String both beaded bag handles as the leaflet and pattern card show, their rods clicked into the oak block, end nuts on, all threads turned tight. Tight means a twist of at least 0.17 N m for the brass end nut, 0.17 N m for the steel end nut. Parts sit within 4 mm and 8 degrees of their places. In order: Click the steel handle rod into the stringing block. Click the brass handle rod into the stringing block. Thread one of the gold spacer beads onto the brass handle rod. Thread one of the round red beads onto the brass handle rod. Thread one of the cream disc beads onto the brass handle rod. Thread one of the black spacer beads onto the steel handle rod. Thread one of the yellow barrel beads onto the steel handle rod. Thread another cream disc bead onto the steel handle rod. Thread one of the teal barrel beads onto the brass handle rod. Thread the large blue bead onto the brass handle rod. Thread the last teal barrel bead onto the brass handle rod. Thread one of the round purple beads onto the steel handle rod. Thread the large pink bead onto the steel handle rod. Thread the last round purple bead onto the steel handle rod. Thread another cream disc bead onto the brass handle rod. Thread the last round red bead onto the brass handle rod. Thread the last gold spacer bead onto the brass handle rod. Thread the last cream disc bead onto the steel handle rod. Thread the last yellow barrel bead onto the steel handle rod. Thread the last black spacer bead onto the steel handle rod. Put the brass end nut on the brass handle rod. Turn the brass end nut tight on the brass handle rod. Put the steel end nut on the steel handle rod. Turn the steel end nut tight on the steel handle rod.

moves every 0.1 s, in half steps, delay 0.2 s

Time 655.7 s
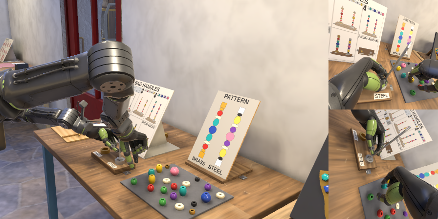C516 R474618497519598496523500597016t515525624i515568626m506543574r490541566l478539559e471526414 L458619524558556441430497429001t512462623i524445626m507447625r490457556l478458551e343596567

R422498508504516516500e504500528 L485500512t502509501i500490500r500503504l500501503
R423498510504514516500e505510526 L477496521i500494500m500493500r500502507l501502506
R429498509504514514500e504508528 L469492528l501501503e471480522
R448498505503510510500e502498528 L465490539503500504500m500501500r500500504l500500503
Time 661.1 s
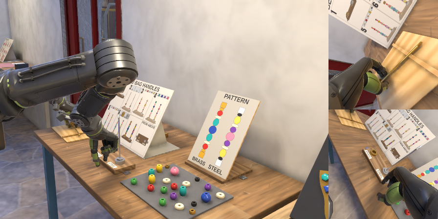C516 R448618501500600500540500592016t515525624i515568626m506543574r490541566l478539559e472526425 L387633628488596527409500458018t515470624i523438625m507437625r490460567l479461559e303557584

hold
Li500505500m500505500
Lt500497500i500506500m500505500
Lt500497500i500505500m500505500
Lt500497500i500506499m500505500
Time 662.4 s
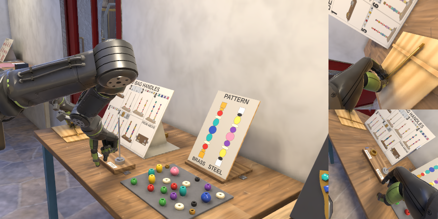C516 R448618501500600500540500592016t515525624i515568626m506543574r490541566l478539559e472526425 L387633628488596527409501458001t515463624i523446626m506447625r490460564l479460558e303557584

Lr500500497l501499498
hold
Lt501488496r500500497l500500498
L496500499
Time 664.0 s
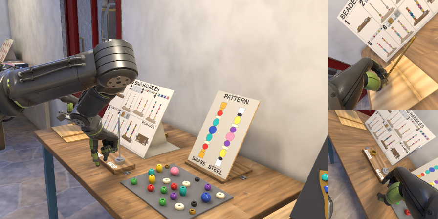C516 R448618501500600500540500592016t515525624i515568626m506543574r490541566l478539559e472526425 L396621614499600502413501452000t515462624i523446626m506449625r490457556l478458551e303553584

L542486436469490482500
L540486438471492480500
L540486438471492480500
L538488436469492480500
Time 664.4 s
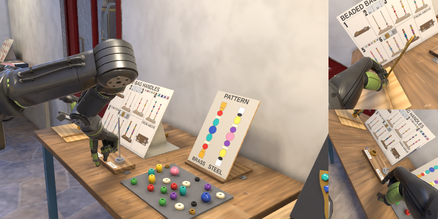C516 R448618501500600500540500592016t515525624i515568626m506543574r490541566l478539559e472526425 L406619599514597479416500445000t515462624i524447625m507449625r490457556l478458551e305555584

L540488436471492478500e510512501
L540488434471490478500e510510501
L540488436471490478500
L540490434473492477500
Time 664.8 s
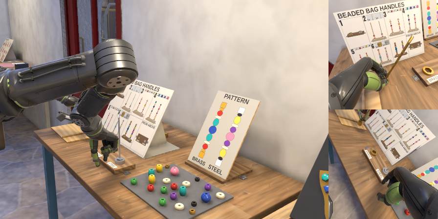C516 R448618501500600500540500592016t515525624i515568626m506543574r490541566l478539559e472526425 L416616584531586460420501439000t515462624i524447625m507449625r490457556l478458551e306558584

L538490434473492477500
L538488434473492475500
L540490434475490475500
L538494436477492479500
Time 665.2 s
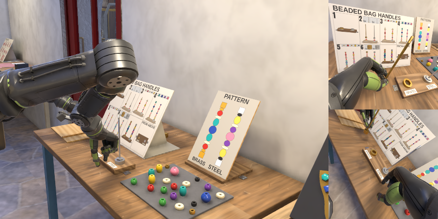C516 R448618501500600500540500592016t515525624i515568626m506543574r490541566l478539559e472526425 L425613570548569446425500434000t515462624i524447625m507449625r490457556l478458551e309563584

L533500445482494484500
L527504458489496489500
L518506471
L510502485
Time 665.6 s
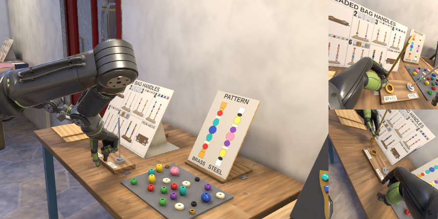C516 R448618501500600500540500592016t515525624i515568626m506543574r490541566l478539559e472526425 L435612556560552439429500430000t515462624i524447625m507449625r490457556l478458551e313580579

hold
L498500498
hold
hold
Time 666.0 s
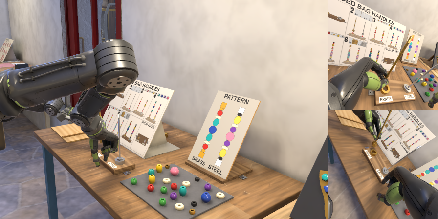C516 R448618501500600500540500592016t515525624i515568626m506543574r490541566l478539559e472526425 L436613554561551439429500429000t515462624i524447625m507449625r490457556l478458551e315582578

Lt502489496i498506498
hold
L498498498
hold
L498498498
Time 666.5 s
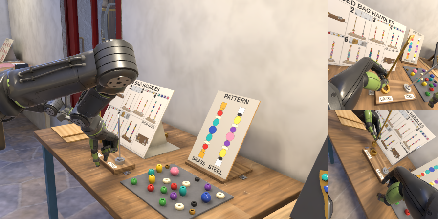C516 R448618501500600500540500592016t515525624i515568626m506543574r490541566l478539559e472526425 L436613554561551439429500429000t516462624i524447626m507449625r490457556l478458551e314583578

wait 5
L501498496500502500500
L505500491502504502500
L512502484506508503500
L517502478508512503500
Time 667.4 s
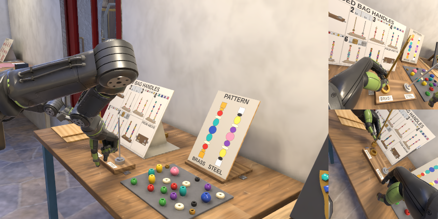C516 R448618501500600500540500592016t515525624i515568626m506543574r490541566l478539559e472526425 L436613554560551439429500430000t516462624i524447626m507449625r490457556l478458551e315582578

L515506478508512503500
L512508482506510503500e527482508
L506508487504506503500
L503510494
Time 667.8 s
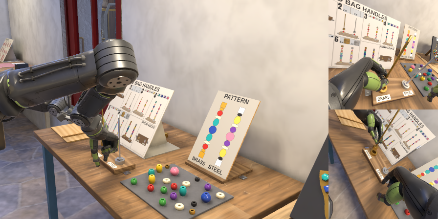C516 R448618501500600500540500592016t515525624i515568626m506543574r490541566l478539559e472526425 L439615550554556437424502436000t516462624i524447626m506449625r490457556l478458551e320580579

L500514498
L498512500
L498510498
L498506498i499506498m499506497
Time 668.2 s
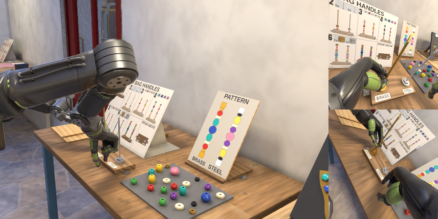C516 R448618501500600500540500592016t515525624i515568626m506543574r490541566l478539559e472526425 L440618548552558437422502438000t516462624i524447626m506449625r490457556l478458551e323580580

hold
hold
L498502500
L498510500
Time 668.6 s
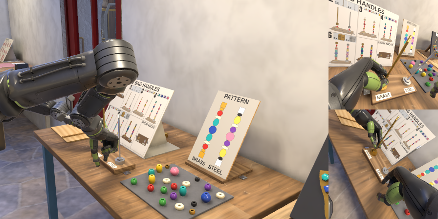C516 R448618501500600500540500592016t515525624i515568626m506543574r490541566l478539559e472526425 L440620548552558437422502438000t516462624i524447626m506449625r490457556l478458551e323581579

L498516498
L498518498
L498526498
L498532498
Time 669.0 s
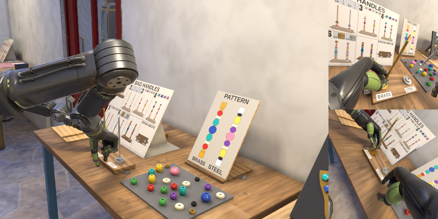C516 R448618501500600500540500592016t515525624i515568626m506543574r490541566l478539559e472526425 L440622548552557437422502438000t516462624i524447626m506449625r490457556l478458551e323582579

L498528498
hold
L496518499501500504500t497489496
L496512499
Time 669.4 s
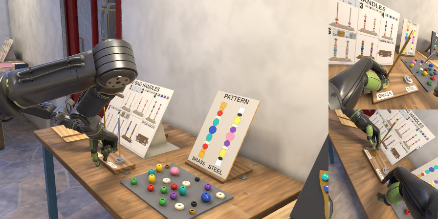C516 R448618501500600500540500592016t515525624i515568626m506543574r490541566l478539559e472526425 L441624548553556437422503438000t519462624i524447626m506449625r490457556l478458551e323583578

L498500498
L498488498
L498482498
L498480498
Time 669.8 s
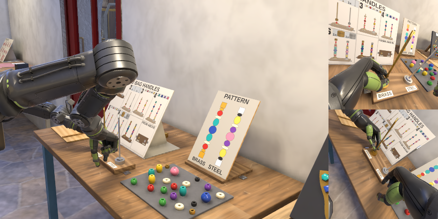C516 R448618501500600500540500592016t515525624i515568626m506543574r490541566l478539559e472526425 L440623548552557437422502438000t518462624i524447626m506449625r490457556l478458551e323582579

L498482498
hold
hold
L498490500
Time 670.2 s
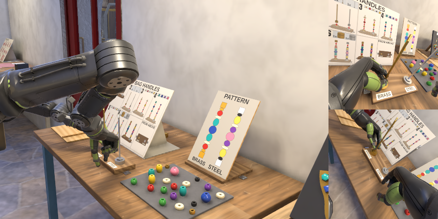C516 R448618501500600500540500592016t515525624i515568626m506543574r490541566l478539559e472526425 L440622548551558437422501438000t514462624i524447626m506449625r490457556l478458551e323582579

hold
Lt503492497i498504498m500504497
Lt501497499i499501499m500501499
L498492498t500501500i500499500m500499500
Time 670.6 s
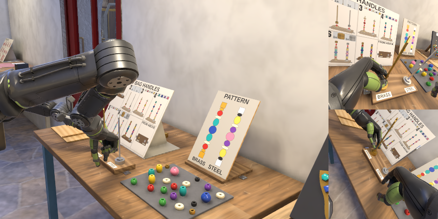C516 R448618501500600500540500592016t515525624i515568626m506543574r490541566l478539559e472526425 L440621548552558437422502438000t512461624i524447626m506449625r490457556l478458551e323582579

Lt501503500i501497500m500496500
L496496501t501505500i501495500m500494500
L495500505t502512500i500487499m500485500r500500503l500502504
L489502510t502508501i500489500m500488501r500501503l500501503
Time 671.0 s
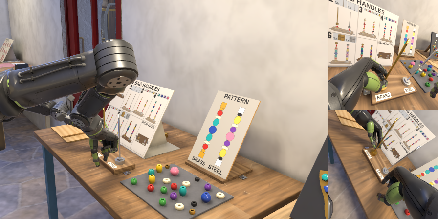C516 R448618501500600500540500592016t515525624i515568626m506543574r490541566l478539559e472526425 L440620548552557437422502438003t512464624i524445625m506447625r490457556l478458551e323581579

L480498519i499493500r500502507l501502506
L473490528r500501503l500501503
L468484534502500502500r500500502l500500503
L465480539505498505500r500500502l500500502
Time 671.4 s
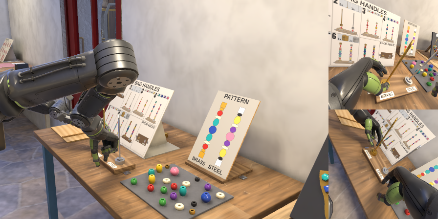C516 R448618501500600500540500592016t515525624i515568626m506543574r490541566l478539559e472526425 L438620552552557437422502438024t514473624i524433625m506434626r490459561l479460556e321579580

L460472546511496511500e470438516
L454464550518494516500r500500502
L449458555523492521500r500500502l501500501
L447458557525492523500
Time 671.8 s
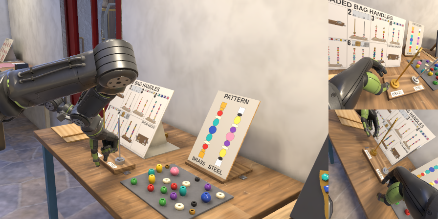C516 R448618501500600500540500592016t515525624i515568626m506543574r490541566l478539559e472526425 L428614564549566444424502435025t515473625i523433625m506434626r490459564l478461558e312565584

L447458557525492523500
L447458557525490523500r500501501l500500501
L449458557524490525500
L449458559524492525500
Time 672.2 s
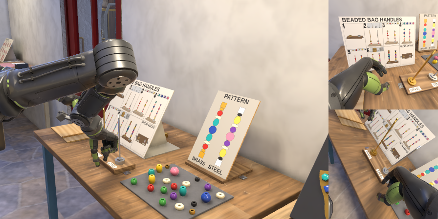C516 R448618501500600500540500592016t515525624i515568626m506543574r490541566l478539559e472526425 L417607576541582459427501431025t515473625i523433625m506434626r490459565l479461559e305557584

Re500500502 L449458559524492525500e481464496
L449458559522490527500
L449458559522490527500
L451460557522490527500
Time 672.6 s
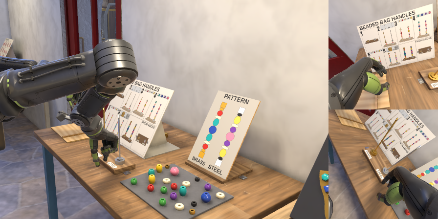C516 R448618501500600500540500592016t515525624i515568626m506543574r490541566l478539559e472526425 L405598590526594477432501426025t515473625i523433625m506434626r490460566l479461560e299549583

L451460557522490525500
L454462552519492524500
L467472537515494518500
L481482523510496513500
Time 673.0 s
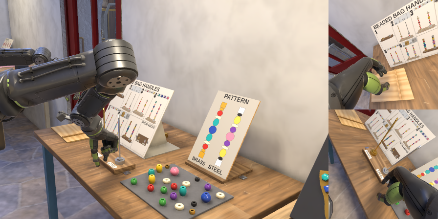C516 R448618501500600500540500592016t515525624i515568626m506543574r490541566l478539559e472526425 L392589605506600495438500421025t515473625i523433625m506434626r490460566l479461560e297544582

L491490509
hold
L500498498502500500500
L500498498
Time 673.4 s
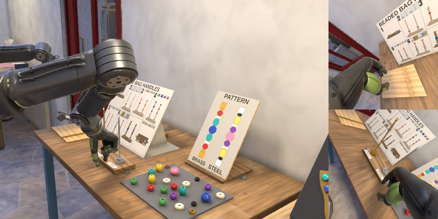C516 R448618501500600500540500592016t515525624i515568626m506543574r490541566l478539559e472526425 L390587609500600499440499420025t515473625i523433625m506434626r490460566l479461560e298543582

hold
hold
R504498497
R511494494502504498500
R525490491502508498500
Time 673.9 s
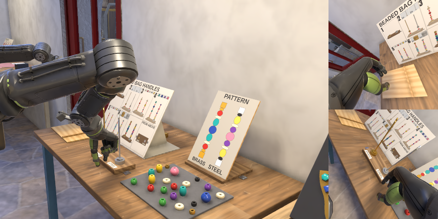C516 R448618501500600500540500592016t515525624i515568626m506543574r490541566l478539559e472526425 L390587609500600500440500420025t515473625i523433625m506434626r490460566l479461560e298543582

R537488487502512498500e495490478
R550484481503518496500e494488471
R562480478505522495500e492488459
R571476470505524495500e489490451
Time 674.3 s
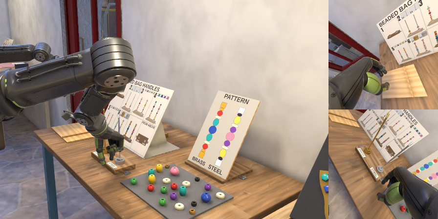C516 R454616499502600501547498588016t515525624i515568626m506543574r490541566l478539559e471525421 L390587609500600500440500420025t515473625i523433625m506434626r490460566l479461560e298543582

R576474464508528497500e486490443
R581470459510532497500e484494438
R583468453512534496500e481500430
R582468447514536498500e476506428
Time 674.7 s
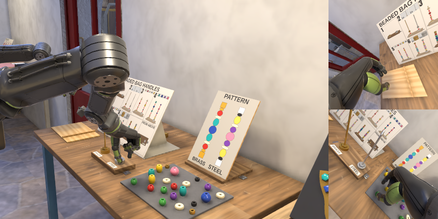C516 R471611492505600506563492577016t515525624i515568626m506543574r490541566l478539559e469522410 L390587609500600500440500420025t515473625i523433625m506434626r490460566l479461560e298543582

R581472441516536502500e474516427
R574476438519538504500e472524427
R567482439521538505500e470532427
R559490440523538509500e471548433
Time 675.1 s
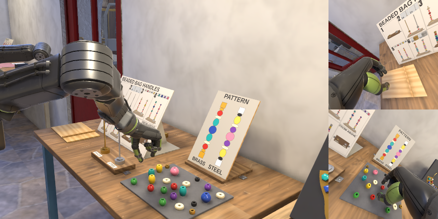C516 R489605481507598516582485555016t515525624i515568626m506543574r490541566l478539559e464524393 L390587609500600500440500420025t515473625i523433625m506434626r490460566l479461560e298543582

R549498447526536513500e472560439
R541508458528534514500e475570449
R530518470528532516500e476580459
R526522482526528517500e478584471
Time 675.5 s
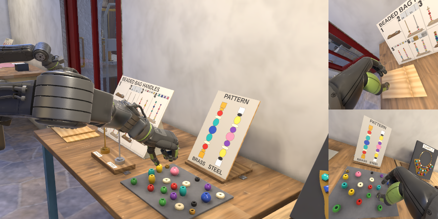C516 R502603469506594533595485527016t515525624i515568626m506543574r490541566l478539559e457535378 L390587609500600500440500420025t515473625i523433625m506434626r490460566l479461560e298543582

R523526493522524515500e486586486 Le498504500
R526526497515524510500e492586499
R527524505507522507500e500580514
R524528513501518508500e508576529
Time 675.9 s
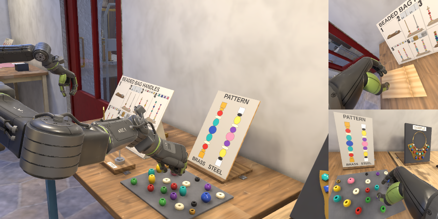C516 R508609467503587549600494504016t515525624i515568626m506543574r490541566l478539559e453553372 L390587609500600500440500420025t515473625i523433625m506434626r490460566l479461560e298543582

R518526526499514508500e513572541
R511522537497512508500e516566548
R506516548497508508500e522552556
R500510559495502507500e525544563
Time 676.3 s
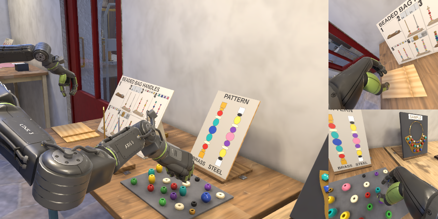C516 R514616472503587550600502490016t515525624i515568626m506543574r490541566l478539559e455573380 L390587609500600500440500420025t515473625i523433625m506434626r490460566l479461560e298543582

R495502565495500505500e525538567
R491496572495498505500e526530573
R489488572492496503500e526518573
R487480572492494501500e526508573
